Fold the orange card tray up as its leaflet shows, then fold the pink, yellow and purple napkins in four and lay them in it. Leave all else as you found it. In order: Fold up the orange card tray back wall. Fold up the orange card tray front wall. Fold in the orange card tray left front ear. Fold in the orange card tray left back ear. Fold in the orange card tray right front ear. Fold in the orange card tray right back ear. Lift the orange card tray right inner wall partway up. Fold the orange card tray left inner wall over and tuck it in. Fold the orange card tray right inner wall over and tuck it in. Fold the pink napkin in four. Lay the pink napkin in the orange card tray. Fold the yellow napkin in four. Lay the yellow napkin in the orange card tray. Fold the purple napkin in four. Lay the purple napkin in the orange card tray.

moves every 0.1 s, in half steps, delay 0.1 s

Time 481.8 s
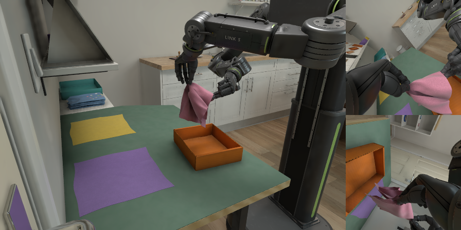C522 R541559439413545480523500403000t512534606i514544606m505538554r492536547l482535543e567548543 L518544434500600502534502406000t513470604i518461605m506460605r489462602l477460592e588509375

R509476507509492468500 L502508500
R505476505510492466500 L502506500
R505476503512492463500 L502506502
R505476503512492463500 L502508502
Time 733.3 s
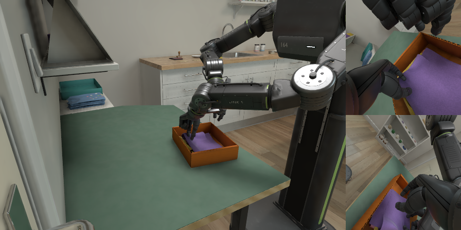C522 R546582442480598494529500404009t512524605i513554605m506537563r491534556l482533550e555529539 L520598434489599491529494404011t513478605i513444606m506464562r492466556l482468550e595538383

L502512502
L500512502
L501512504
L501512504
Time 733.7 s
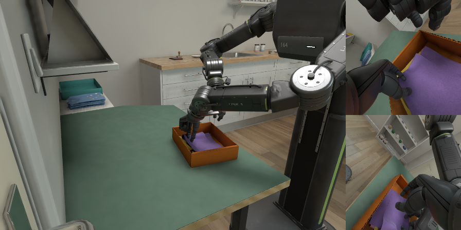C522 R546582442480598494529500404009t512524605i513554605m506537563r491534556l482533550e555529539 L520600435488599491529495404011t513478605i513444606m506464562r492466556l482468550e594538385

L503512504
L503512504
L502512502
L502512502
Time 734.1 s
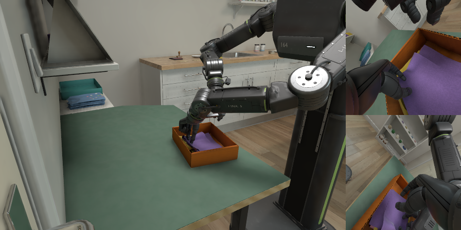C522 R546582442480598494529500404009t512524605i513554605m506537563r491534556l482533550e555529539 L520603436488599491529494404011t513478605i513444606m506464562r492466556l482468550e594539387

hold
Li500499500
L502500500
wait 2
Li500498500
